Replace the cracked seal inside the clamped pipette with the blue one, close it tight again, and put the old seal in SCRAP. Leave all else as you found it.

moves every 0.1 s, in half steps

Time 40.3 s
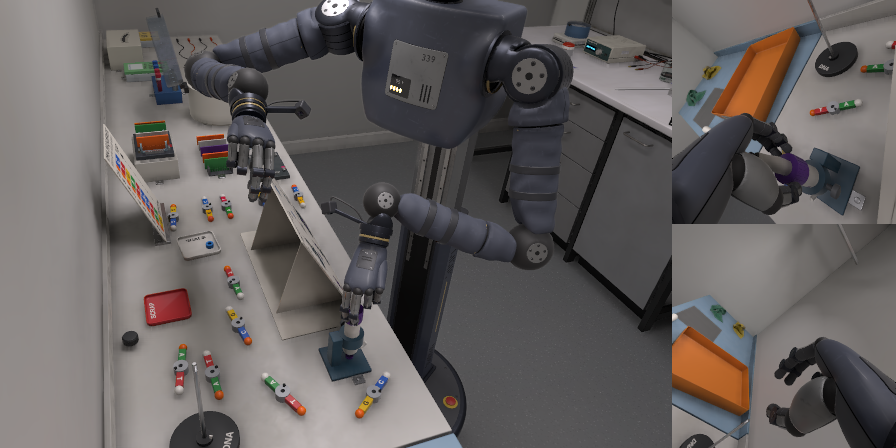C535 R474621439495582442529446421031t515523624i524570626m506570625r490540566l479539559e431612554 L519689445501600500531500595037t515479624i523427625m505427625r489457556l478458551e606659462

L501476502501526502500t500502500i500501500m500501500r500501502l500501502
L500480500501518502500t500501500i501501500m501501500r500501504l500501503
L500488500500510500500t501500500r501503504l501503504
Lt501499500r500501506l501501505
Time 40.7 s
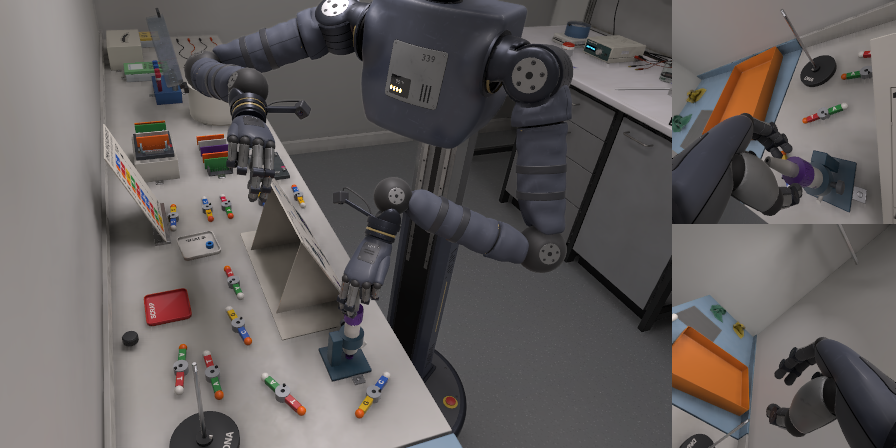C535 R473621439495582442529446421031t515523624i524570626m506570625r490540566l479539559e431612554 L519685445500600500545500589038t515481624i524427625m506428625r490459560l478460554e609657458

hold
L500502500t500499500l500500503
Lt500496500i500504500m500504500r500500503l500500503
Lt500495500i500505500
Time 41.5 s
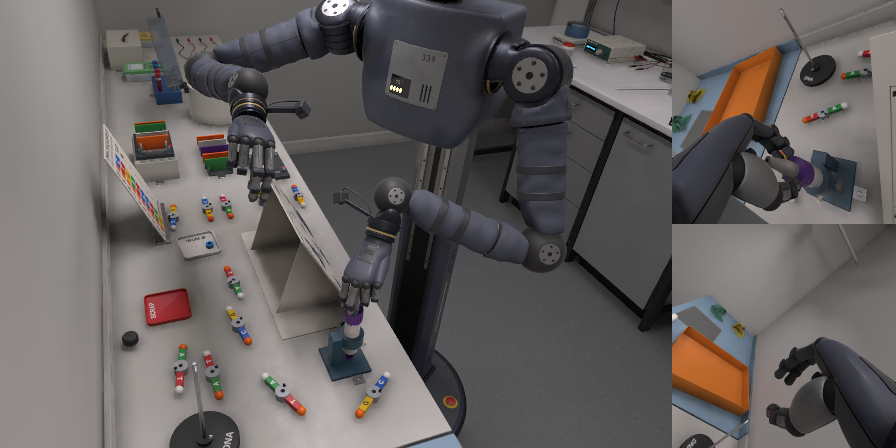C535 R474621439495582442529446421031t515523624i524570626m506570625r490540566l479539559e431612554 L519685445500600500545500589024t515474624i524435625m507434625r490460566l478461560e609657458

Lt500496500i500505500m500505500
Lt500496500i500505500m500505500
Lt500496500i500505500m500505500
Lt500496500i500506500m500505500
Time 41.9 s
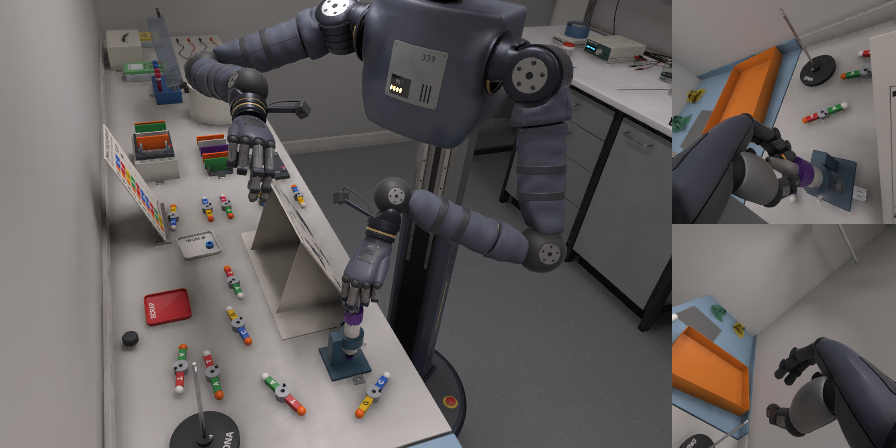C535 R474621439495582442529446421031t515523624i524570626m506570625r490540566l479539559e431612554 L519685445500600500545500589014t516469624i524441626m507440625r490460566l478461560e609657458

Lt499500500i500506500m500505500
Lt500497499i499502499m500501499
Lt500491497i499503498m500503498r500500499l501500498
Lt501485495i498505497m499505497r500500497
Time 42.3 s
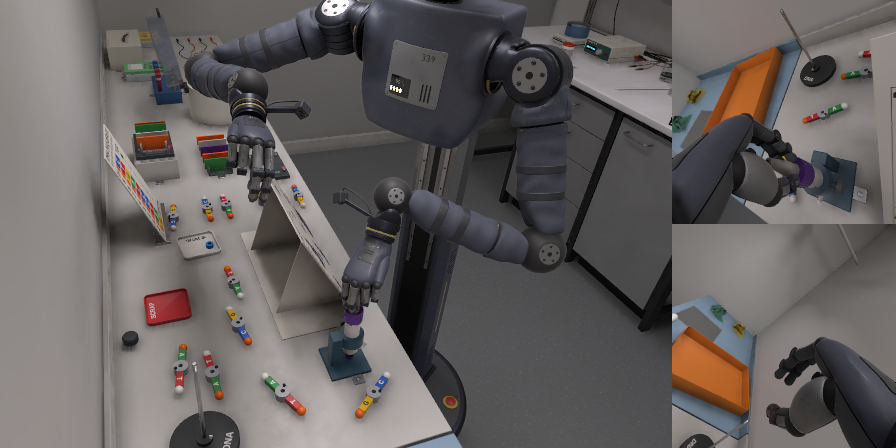C535 R473621439495582442529446421031t515523624i524570626m506570625r490540566l479539559e431612554 L519685445500600500545500589012t515469624i524443626m507441625r490460566l478461559e609657458

Lt501485495i499506497m499506497l501500497
Li498507498m499507497r500500497
Lr500500497l501500497
L500496500t501487497
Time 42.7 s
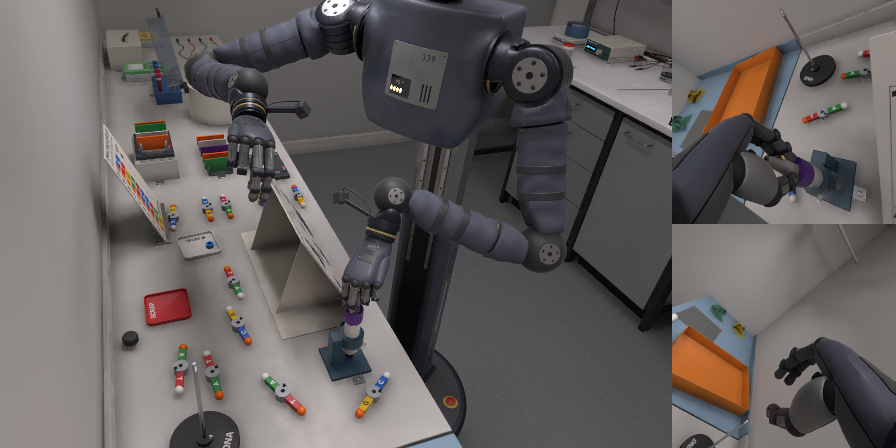C535 R473621439495582442529446421031t515523624i524570626m506570625r490540566l479539559e431612554 L519685445500600500545500589010t515467624i524442625m506442625r490460562l479461556e609657458

L500494500r500500497l500500498
L500492500r500499497l500500498
L500492500
L500494500t501487496r500499497l500499498
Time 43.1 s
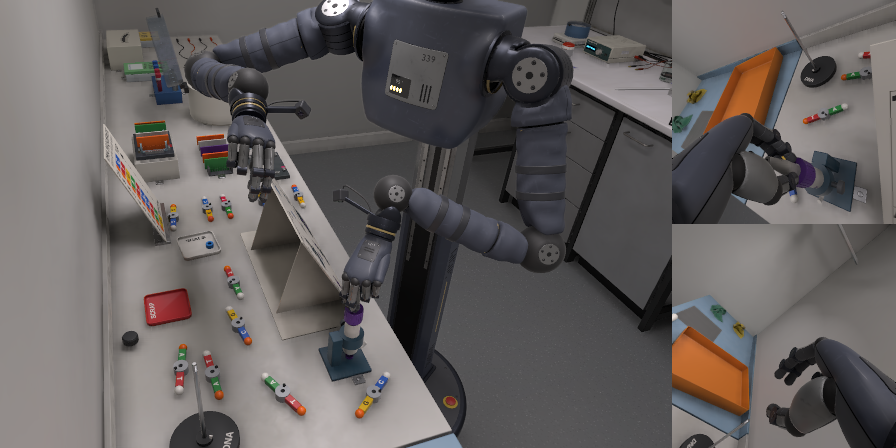C535 R474621439495582442529446421031t515523624i524570626m506570625r490540566l479539559e431612554 L519684445500600500545500589010t515467624i523442626m506442625r490459559l479461554e608657458

L500496500e500496493
L500496500
L502494499r500499499l500499499
L500482500
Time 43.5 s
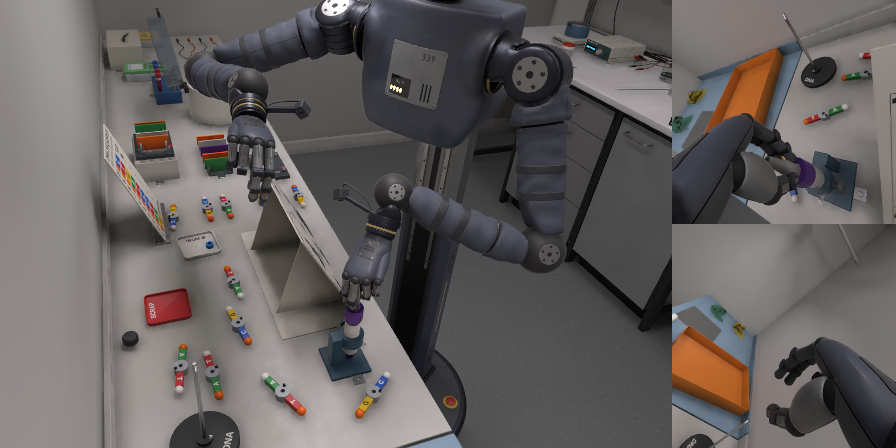C535 R473621439495582442529446421031t515523624i524570626m506570625r490540566l479539559e431612554 L519683445500600500545500589010t515467624i523442626m506442625r490459557l478459552e608657457

L500468500
L500454500t500487496r499499499l500499499
L500448500
L500454500
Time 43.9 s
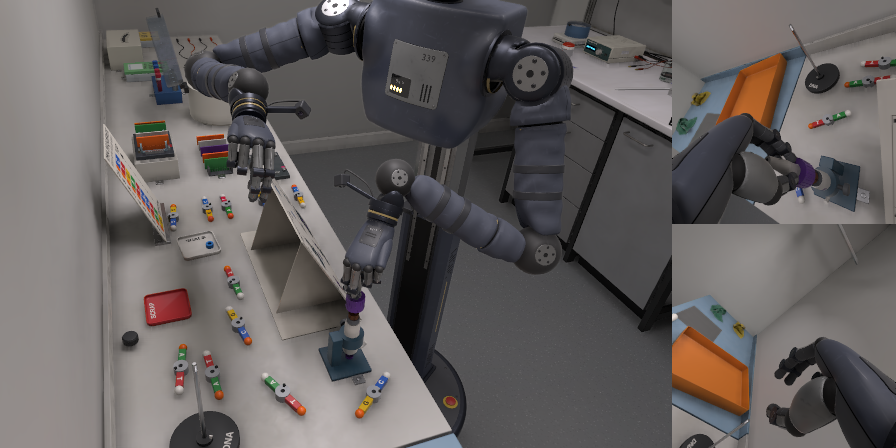C535 R474621439495582442529446421031t515523624i524570626m506570625r490540566l479539559e431612554 L519674445500600500545500589010t515467624i523442626m506442625r490458556l478458551e605656456

L500464500
L500480500
hold
hold
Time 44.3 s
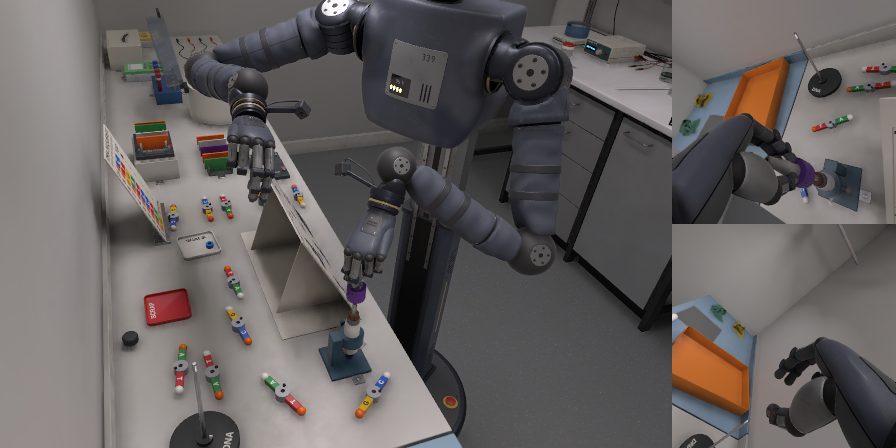C535 R474621439495582442529446421031t515523624i524570626m506570625r490540566l479539559e431612554 L519669445500600500545500589010t515467624i523442626m506442625r490458556l478458551e602656455

hold
R511508502502494506500 L510500486
R524518503504486509500 L521500470e528488481
R538532503508480512500 L531500453
R548542504513476516500 L539498440
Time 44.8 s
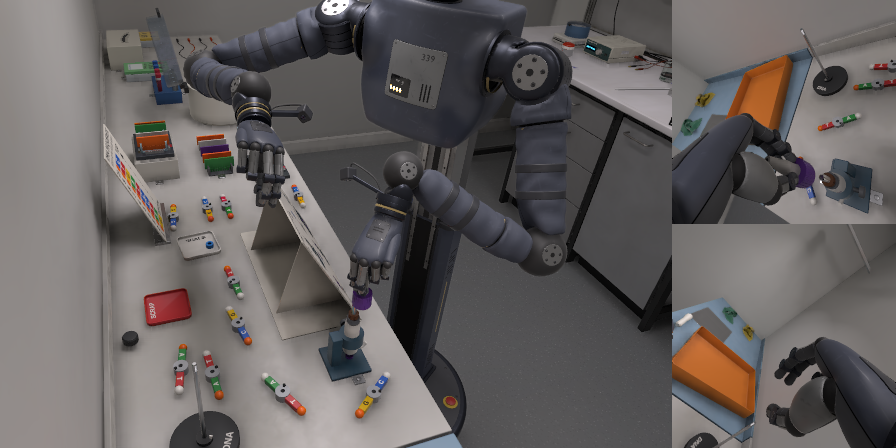C535 R478625440495583444539450422031t515523624i524570626m506570625r490540566l479539559e430611553 L523669439500600500545500589010t515467624i523442626m506442625r490458556l478458551e608654451

R555548504516472516500 L543498435
R557550506517470515500 L543500435
R555552507517470515500 L542500436
R553554508519472514500 L540498437
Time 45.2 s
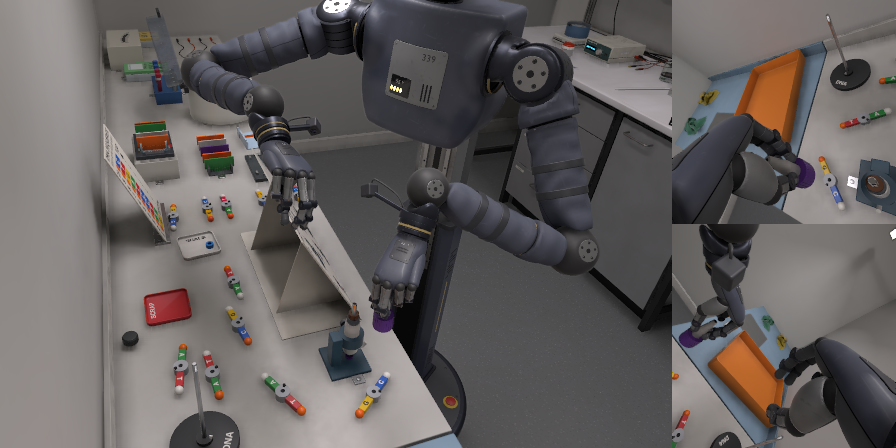C535 R490636441496589454560466428031t515523624i524570626m506570625r490540566l479539559e431609545 L532669425500600500545500589010t515467624i523442626m506442625r490458556l478458551e619649447

R552558506519472511500 L541500439e552466480
R551560505521472510500 L541500439
R551560505520470508500 L541500439
R548560504522470507500 L539500440
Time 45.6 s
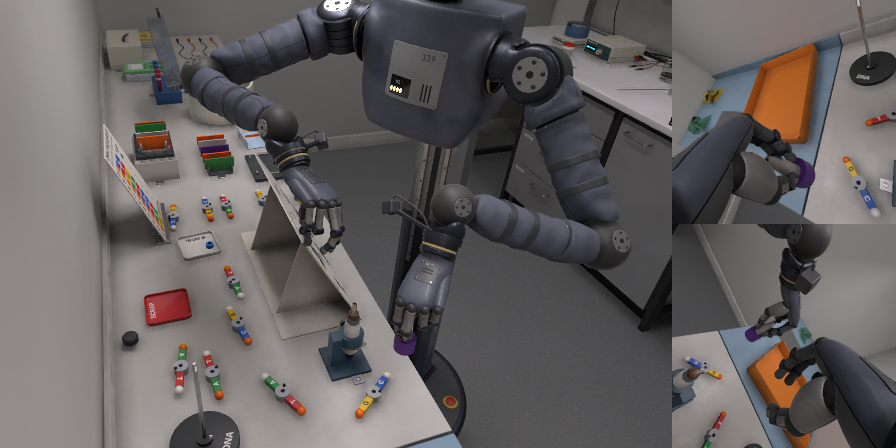C535 R501649443497594467577481439031t515523624i524570626m506570625r490540566l479539559e433609534 L541669412500600500545500589010t515467624i523442626m506442625r490458556l478458551e630642444

R547564505523472506500 L538498441
R545564503522472504500 L538498441
R543566503521470503500 L537500444
R540568502521470503500 L537500444
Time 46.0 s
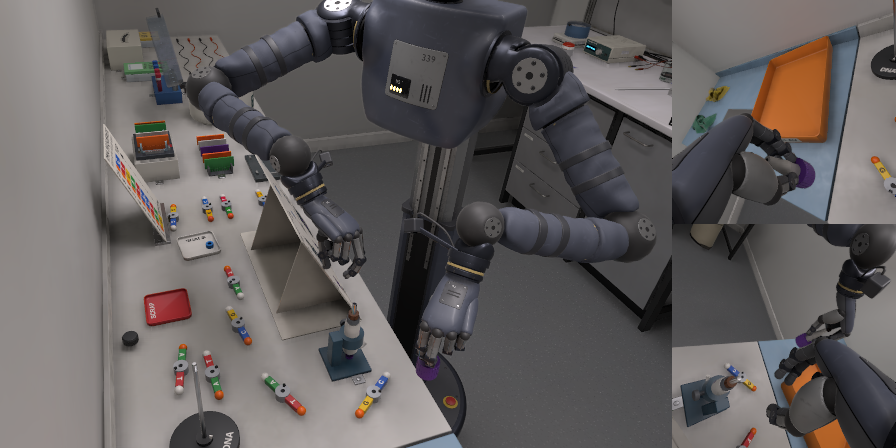C535 R511664444499598483589493455031t515523624i524570626m506570625r490540566l479539559e440611522 L549669399500600500545500589010t515467624i523442626m506442625r490458556l478458551e637635442

R538568503521472503500 L536500445
R534564504520474501500 L533498449
R526550502516480499500 L527498461
R517536501512486499500e526508473 L518498473498502501500
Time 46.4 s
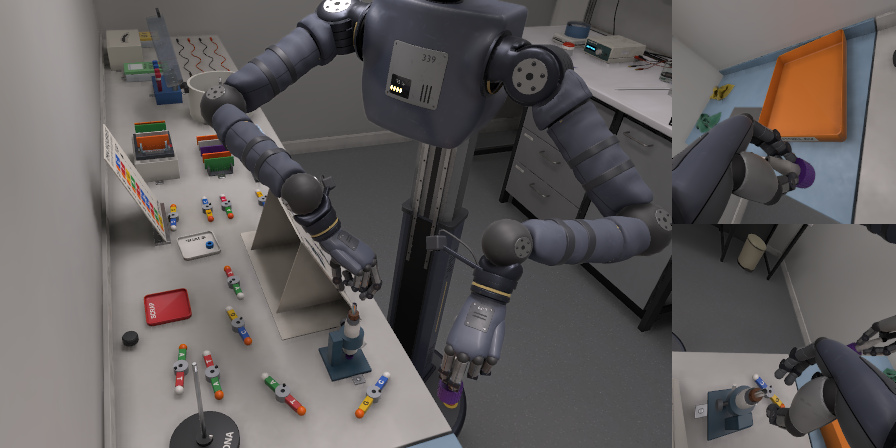C535 R518677445500600497596499472031t515523624i524570626m506570625r490540566l479539559e448617513 L556669388500600500545500589010t515467624i523442626m506442625r490458556l478458551e641631441

R508518502e513502484 L508500487
R501504502
R498500501500500500500
hold
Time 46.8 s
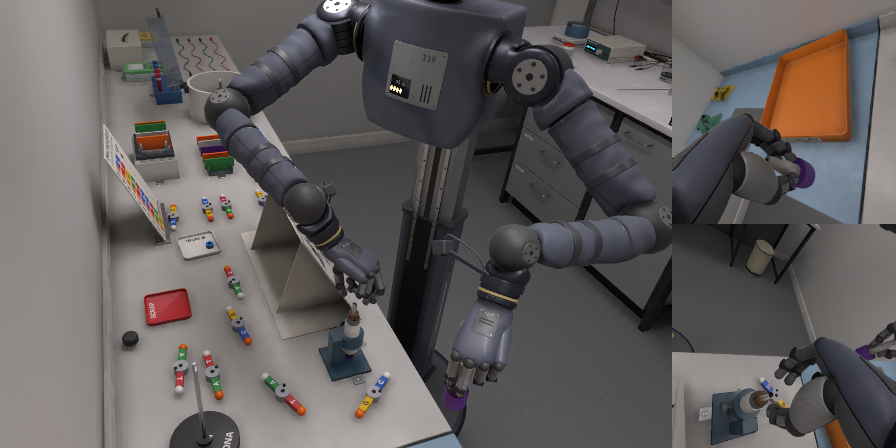C535 R520680445500600500597500475031t515523624i524570626m506570625r490540566l479539559e450617511 L557669386500600500546500589010t515467624i523442626m506442625r490458556l478458551e642630441

hold
hold
R500514500
R499528503
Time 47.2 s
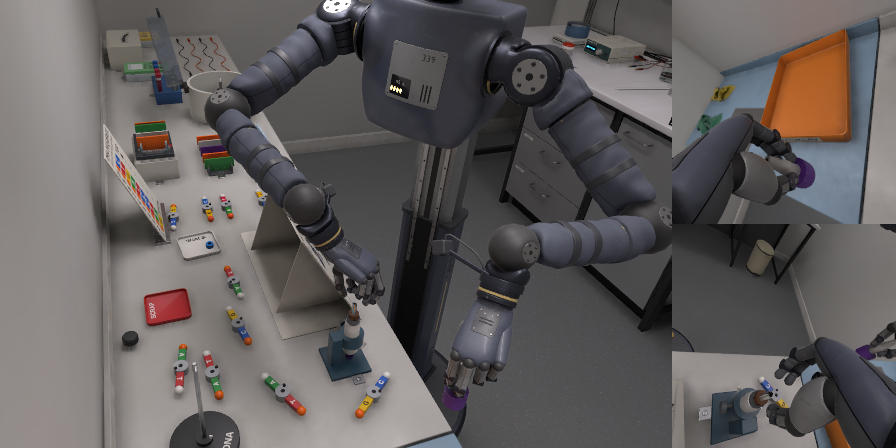C535 R520681445500600500597500475031t515523624i524570626m506570625r490540566l479539559e450618511 L557669386500600500546500589010t515467624i523442626m506442625r490458556l478458551e642630441

R499542503
R500548500
R501544502
R501530502
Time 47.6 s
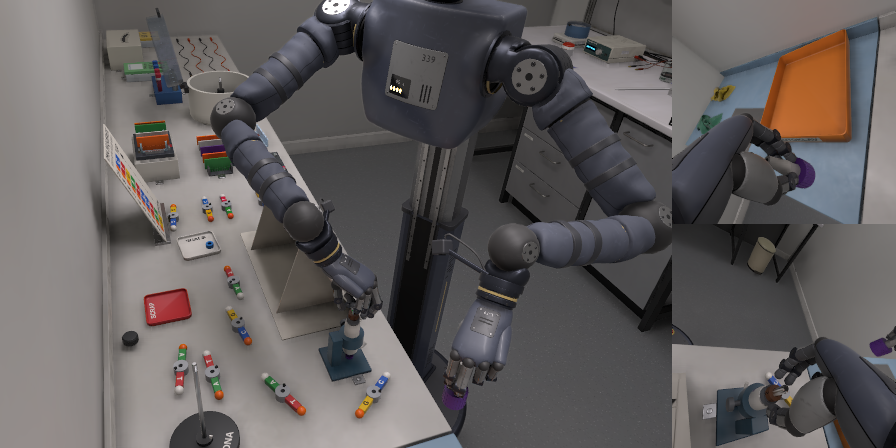C535 R519690445500600500597500475031t515523624i524570626m506570625r490540566l479539559e453623512 L557669386500600500546500589010t515467624i523442626m506442625r490458556l478458551e642630441

R500514500
R500504500
hold
Lt499487496i499508497m500506498r500499500
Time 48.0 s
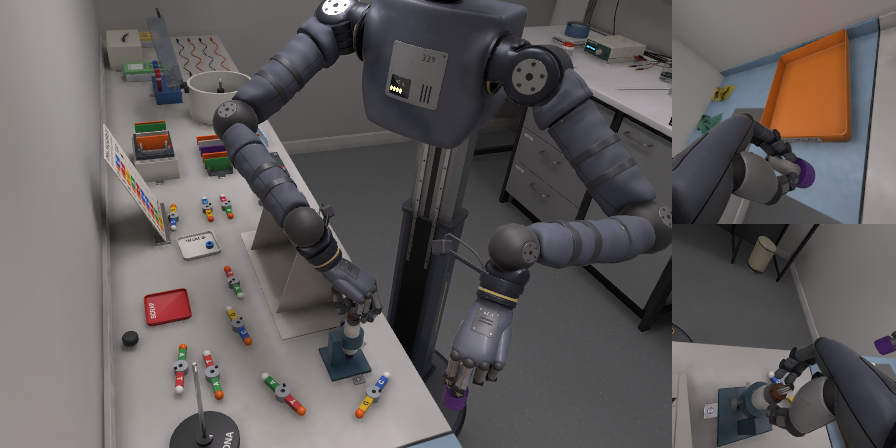C535 R520692445500600500597500475031t515523624i524570626m506570625r490540566l479539559e454624512 L557669386500600500546500589010t515467624i523442626m506442625r490458556l478458551e642630441

Rt500504500i500495500m500496500
Rt500505500i500494500m500495500
Ri500494500m500495500
Rt500504500i500494500m500495500
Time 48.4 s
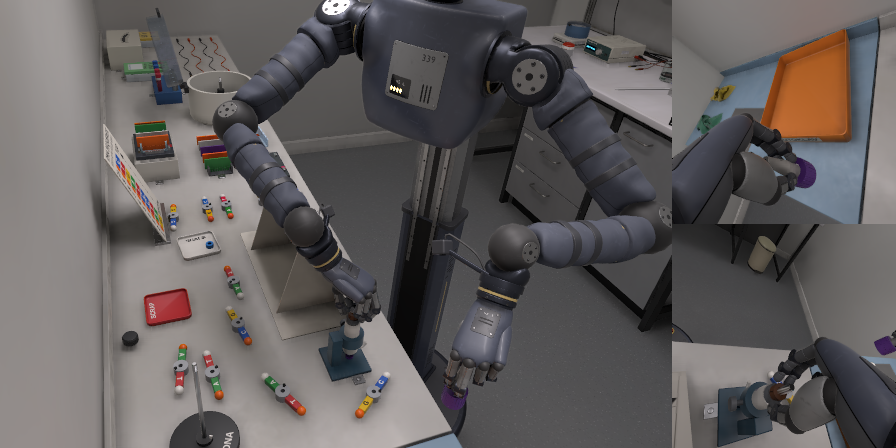C535 R520692445500600500597500475022t515528624i524564626m506565625r490540566l479539559e454624512 L557669386500600500546500589009t513467624i524443625m506441626r490457556l478458551e642630441

Rt500504500i500494500m500495500 Lt502488496i498506498m500508497
Rt500504500i500493500m500495500
Rt500504500i500498499m500495500
Rt500505498i499495498m500497498
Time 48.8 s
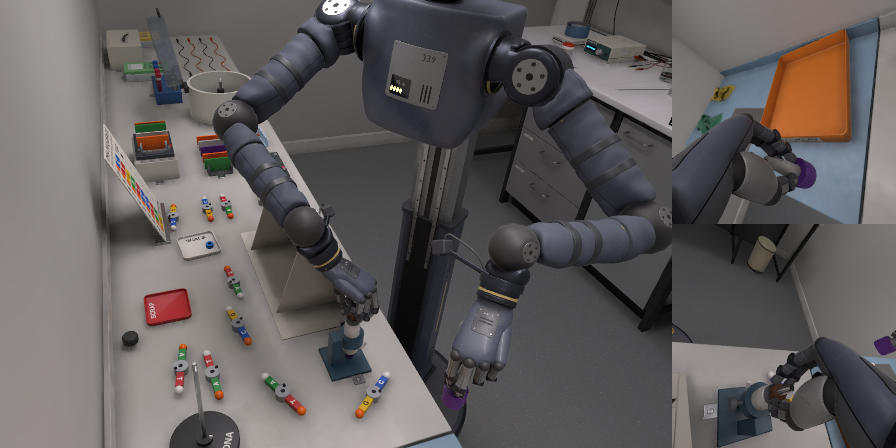C535 R520692445500600500597500475015t515530625i524560626m506561626r490540566l479539559e454624512 L557669386500600500546500589010t514467624i523443625m506441626r490457556l478458551e642630441

Rt501515495i498492496m500493496r500500497l500500498
Rt502522492i497488496m500490495
R498498501m500489495r500500497l500500497
R498490501i498488496m500488495r500500497
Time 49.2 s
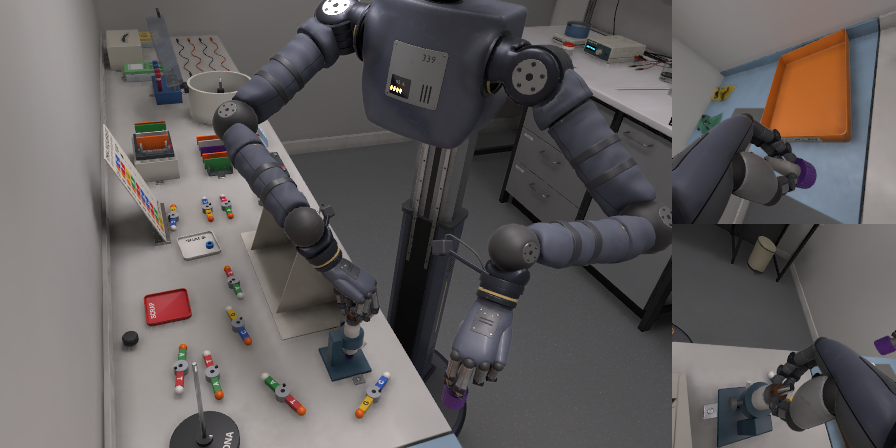C535 R520692445500600500597500475013t516532624i524560626m506562626r490540563l479540557e454624512 L557669386500600500546500589010t514467624i523443625m506441626r490457556l478458551e642630441

R500482500m500488494r500500497l501501498
R500476500t502522492i498486495m499488494r500500497l501501498
R500472500m499488494r500500497l501501498
R500470500t502523491l500500498
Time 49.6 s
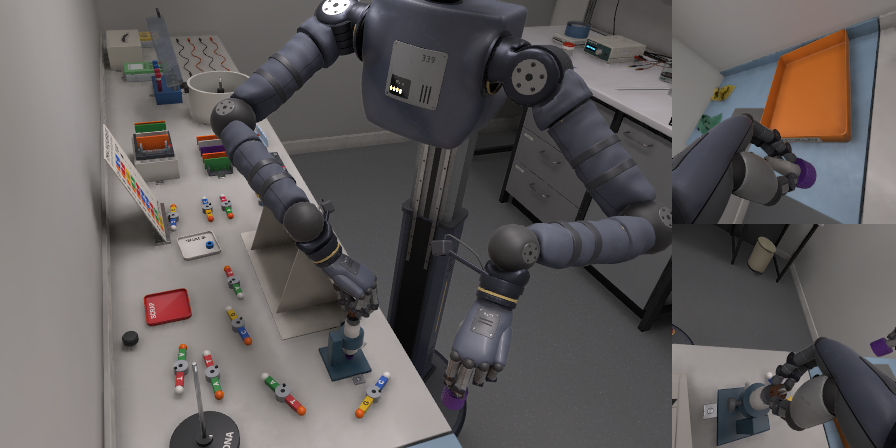C535 R519689445500600500597500475011t516533624i525558626m506560625r490540560l479541555e452622512 L557669386500600500546500589010t514467624i523443625m506441626r490457556l478458551e642630441

R502466499r500501497l500500498
R502466499e492480496
R500468500l500501498e492480496
R500468500e492484496
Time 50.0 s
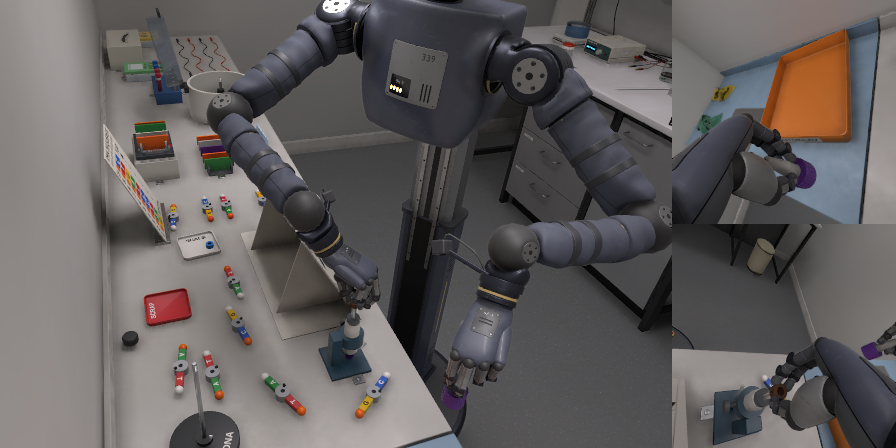C535 R519683445500600500597500475011t516533624i525558626m506560625r490541558l479541552e451619511 L557669386500600500546500589010t514467624i523443625m506441626r490457556l478458551e642629441

R499472503r500501499e493488497
R499486503e496492498
Re499498498
Rr499501499
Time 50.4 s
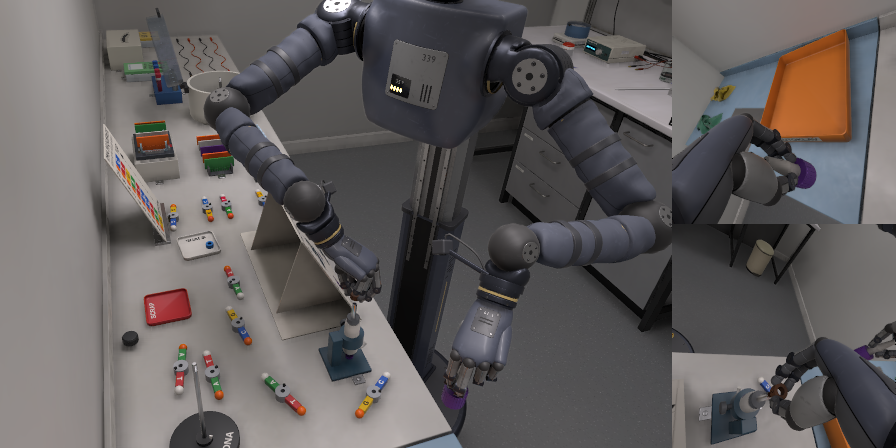C535 R519679445500600500597500475011t515533624i525558626m506560625r490542557l478541551e450617511 L557669386500600500546500589010t514467624i523443625m506441626r490457556l478458551e642630441

hold
R500500500
R496498498500506500500
R488498493500514500500
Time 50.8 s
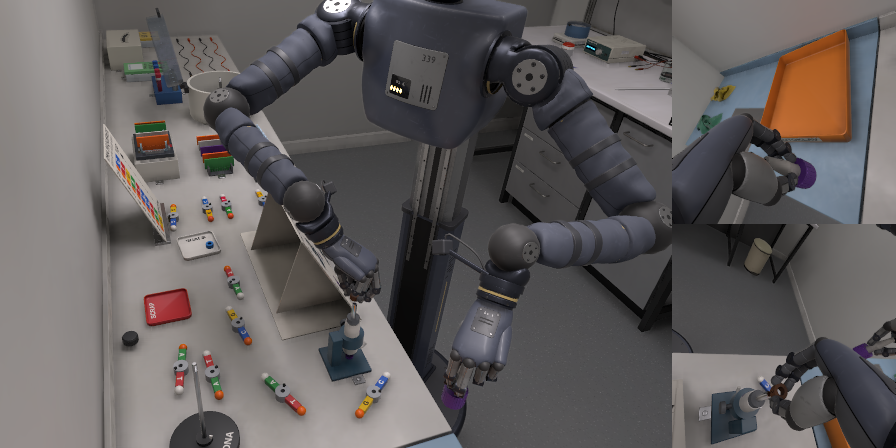C535 R519679445500600500596500472011t515533624i525558626m506560625r490542556l478542551e450617511 L557669386500600500546500589010t514467624i523443625m506441626r490457556l478458551e642630441

R460500486500522500500 Lt502487496m500508496
R428504483500526500500
R406512488500524500500
R399516500500518500500e471498543
